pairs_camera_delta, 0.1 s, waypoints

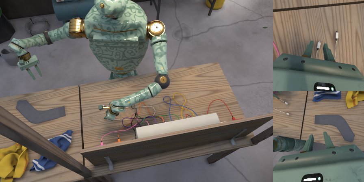R -627 -94 1274, 28 80 53, -85 46 -24, 34. L -196 158 1329, -46 36 82, 19 -86 48, 34. Base. Camera 1320, -1 -49 -87

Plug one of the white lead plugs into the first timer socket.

R: position x=+0 y=+0 z=+0 | L: position x=+1 y=+9 z=+16 rotation rx=-0.5 ry=+0.7 rz=+0.9 | base forward=+0 left=+0 turn_left=+0.0
